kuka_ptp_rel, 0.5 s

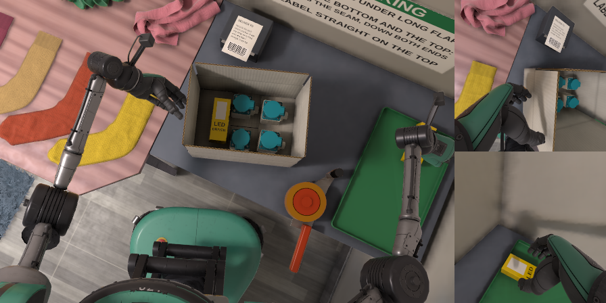R joints 39 56 -46 54 28 -70 120, 473 -649 87, 27 -9 -96, -34 -94 -1, 56, tips 15 11 124, 21 82 125, 4 82 125, -12 83 122, -28 85 110. L joints 41 8 -23 64 56 -96 59, 492 12 175, -57 -73 -38, -53 -3 85, 80, tips 15 1 125, 21 -94 125, 4 -94 125, -13 -95 122, -27 -96 107. Torso joints 386. Base. Camera 269 -131 1199, 12 2 -99, 8 -100 -1

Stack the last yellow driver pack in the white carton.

R: PTP_REL {A1 1.19, A2 -6.09, A3 -0.78, A4 -10.62, A5 -2.68, A6 6.15, A7 -0.54}
R: GRIP(58.2)
R: SET_index({index_x 0.0, index_y 1.0, index_z 0.0})
R: SET_middle({middle_x 0.0, middle_y 0.9, middle_z 0.0})
R: SET_ring({ring_x 0.0, ring_y 1.2, ring_z 0.0})
R: SET_little({little_x 0.0, little_y 1.1, little_z 0.0})
L: PTP_REL {A1 -0.04, A2 0.03, A3 0.01, A4 0.09, A5 0.01, A6 -0.02, A7 0.02}
L: GRIP(80.1)
